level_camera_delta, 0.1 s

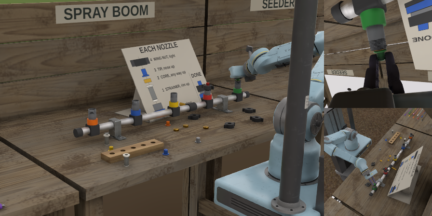R 330 421 2020, -31 48 82, -94 1 -35, 12. Base. Camera 1375, 0 27 96, 100 -1 0

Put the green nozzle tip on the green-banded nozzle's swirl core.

R501504500500500500495 B500500500
